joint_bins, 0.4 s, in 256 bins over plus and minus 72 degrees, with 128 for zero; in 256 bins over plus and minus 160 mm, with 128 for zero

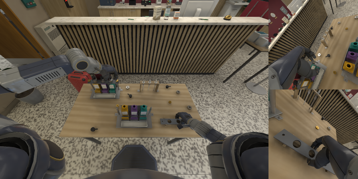R joints 105 65 -137 104 16 -25 48, 344 -346 21, 0 1 -100, 100 0 0, 39, tips 15 17 124, 24 71 125, 7 71 125, -10 40 64, -21 39 58. L joints 54 98 -89 105 86 -53 20, 498 141 313, 0 0 -100, -82 57 0, 38, tips 15 -20 124, 24 -73 125, 6 -73 125, -10 -40 66, -21 -39 59. Torso joints 651. Base. Head 0 52. Camera 108 0 725, 61 0 -79, 0 -100 0

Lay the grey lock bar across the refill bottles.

128 133 130 135 132 125 129 61 128 132 127 127 125 127 128 125 127 128 128 126 128 129 126 129 120 128 124 136 129 101 117 128 130 128 128 125 128 128 126 128 128 128 128 128 128 128 128 128 128 128 128 128
